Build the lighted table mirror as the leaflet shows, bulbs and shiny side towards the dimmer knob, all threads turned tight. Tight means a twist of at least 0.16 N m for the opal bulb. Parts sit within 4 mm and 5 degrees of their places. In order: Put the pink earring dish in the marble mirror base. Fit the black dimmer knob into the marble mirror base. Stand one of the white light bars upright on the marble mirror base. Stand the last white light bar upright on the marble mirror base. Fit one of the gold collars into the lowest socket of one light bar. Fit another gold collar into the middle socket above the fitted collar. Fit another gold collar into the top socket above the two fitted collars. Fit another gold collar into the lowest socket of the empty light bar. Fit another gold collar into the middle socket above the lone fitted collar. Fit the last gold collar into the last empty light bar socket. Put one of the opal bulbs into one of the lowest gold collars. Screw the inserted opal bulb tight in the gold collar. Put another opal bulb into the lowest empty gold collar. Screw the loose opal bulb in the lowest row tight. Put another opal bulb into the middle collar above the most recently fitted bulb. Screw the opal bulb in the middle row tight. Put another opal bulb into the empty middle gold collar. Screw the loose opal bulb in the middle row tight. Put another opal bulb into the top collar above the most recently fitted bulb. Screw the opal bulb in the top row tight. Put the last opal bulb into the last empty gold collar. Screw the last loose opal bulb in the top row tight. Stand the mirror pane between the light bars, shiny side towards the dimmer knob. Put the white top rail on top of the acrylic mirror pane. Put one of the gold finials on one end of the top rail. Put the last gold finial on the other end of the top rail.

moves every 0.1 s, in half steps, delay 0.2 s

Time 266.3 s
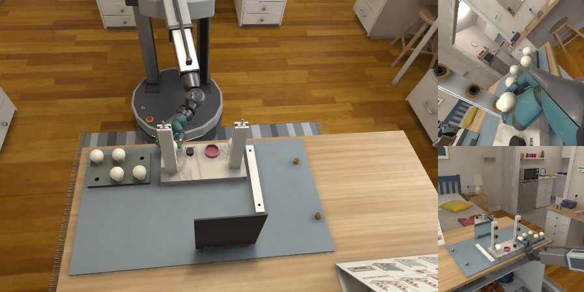C556 R468720397517503402405525484035t509519621i525568623m507570623r492529564l483531556e480708470

Rt515531489
R500504500501500499500
Rt517531489m499483493
Rt513524493i497487497m499487495
Rt505508499i499496499m499495499
Rt500499500i500501500m500501500r500500501
Rr500499500
Rt500499500i499500500r500500499
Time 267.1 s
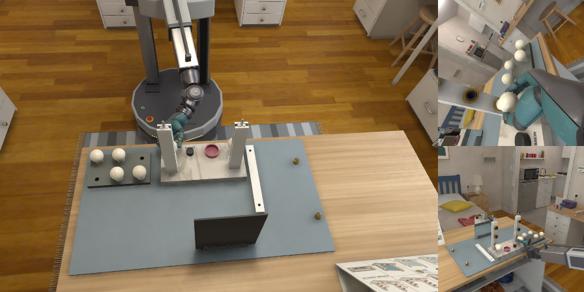C556 R468720397518502402407533484036t508519621i526569623m506571623r492529564l483531556e480707470

R499504499i499500500m500500499r500500499
Rt501497500i500502500m500502500
Rt503495500i500508500m500507500r500500503l500499504
Rt506495500i499511500m500509500r499500503l499500505
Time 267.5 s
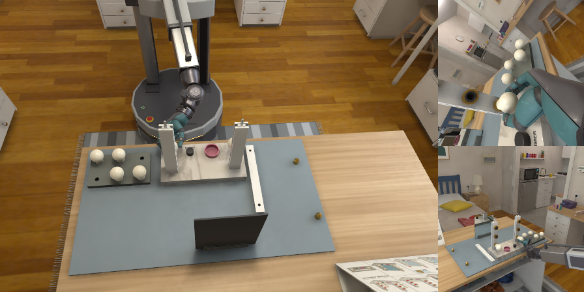C556 R468720397518503402407534484040t507517621i526571623m507573623r493529564l483531556e480707470

Rt505498500i498508500m500506500r499501509l500500509
Rt504500501l500500505
Rt502501501r500501504l500501508
Rr500501503
